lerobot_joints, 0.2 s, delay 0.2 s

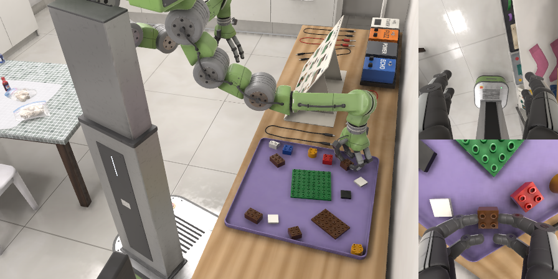R joints 65 20 30 42 143 112 10, 301 -668 15, 0 0 -100, 36 93 0, 27, tips 18 -21 131, 18 22 131, -18 15 128, -18 -15 128. L joints -16 23 27 59 126 140 -128, 580 51 107, 0 0 -100, 0 -100 0, 126, tips 18 74 147, 18 -74 147, -18 -74 147, -18 74 147. Torso joints 743. Base. Camera -808 -1023 1068, 58 51 -64, 61 -79 -9
{"right_j1.pos": 64.9, "right_j2.pos": 20.5, "right_j3.pos": 29.5, "right_j4.pos": 42.3, "right_j5.pos": 143.1, "right_j6.pos": 112.5, "right_j7.pos": 9.6, "right_grip.pos": 22, "right_thumb_x.pos": 18.4, "right_thumb_y.pos": -21.3, "right_thumb_z.pos": 130.5, "right_index_x.pos": 18.4, "right_index_y.pos": 21.8, "right_index_z.pos": 130.7, "right_middle_x.pos": -18.4, "right_middle_y.pos": 15.1, "right_middle_z.pos": 128.0, "right_ring_x.pos": -18.4, "right_ring_y.pos": -15.1, "right_ring_z.pos": 128.0, "left_j1.pos": -16.2, "left_j2.pos": 23.3, "left_j3.pos": 26.8, "left_j4.pos": 58.9, "left_j5.pos": 126.0, "left_j6.pos": 140.0, "left_j7.pos": -127.8, "left_grip.pos": 100, "left_thumb_x.pos": 18.4, "left_thumb_y.pos": 74.0, "left_thumb_z.pos": 146.6, "left_index_x.pos": 18.4, "left_index_y.pos": -74.1, "left_index_z.pos": 146.5, "left_middle_x.pos": -18.4, "left_middle_y.pos": -74.1, "left_middle_z.pos": 146.5, "left_ring_x.pos": -18.4, "left_ring_y.pos": 74.1, "left_ring_z.pos": 146.5, "t1.pos": 743.3, "forward.pos": 0.0, "left.pos": 0.0, "turn_left.pos": 0.0}

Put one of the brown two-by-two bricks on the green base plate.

{"right_j1.pos": 68.5, "right_j2.pos": 5.8, "right_j3.pos": 40.9, "right_j4.pos": 53.7, "right_j5.pos": 136.2, "right_j6.pos": 124.7, "right_j7.pos": 14.8, "right_grip.pos": 10, "right_thumb_x.pos": 18.4, "right_thumb_y.pos": -17.7, "right_thumb_z.pos": 128.4, "right_index_x.pos": 18.4, "right_index_y.pos": 14.8, "right_index_z.pos": 128.7, "right_middle_x.pos": -18.4, "right_middle_y.pos": 14.8, "right_middle_z.pos": 128.0, "right_ring_x.pos": -18.4, "right_ring_y.pos": -14.8, "right_ring_z.pos": 128.0, "left_j1.pos": -16.2, "left_j2.pos": 23.1, "left_j3.pos": 27.0, "left_j4.pos": 59.0, "left_j5.pos": 126.0, "left_j6.pos": 140.2, "left_j7.pos": -127.9, "left_grip.pos": 100, "left_thumb_x.pos": 18.4, "left_thumb_y.pos": 74.0, "left_thumb_z.pos": 146.6, "left_index_x.pos": 18.4, "left_index_y.pos": -74.1, "left_index_z.pos": 146.5, "left_middle_x.pos": -18.4, "left_middle_y.pos": -74.1, "left_middle_z.pos": 146.5, "left_ring_x.pos": -18.4, "left_ring_y.pos": 74.1, "left_ring_z.pos": 146.5, "t1.pos": 743.3, "forward.pos": 0.0, "left.pos": 0.0, "turn_left.pos": 0.0}
